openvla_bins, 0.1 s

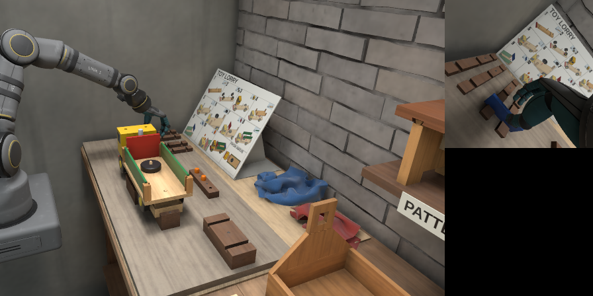R -230 -49 1274, -6 91 41, 85 -17 50, 28, tips 12 19 104, 20 60 105, 5 60 105. Camera 576, 6 -91 -41

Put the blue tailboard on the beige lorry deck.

127 131 128 128 128 128 72 128 131 128 128 124 128 128 125 128
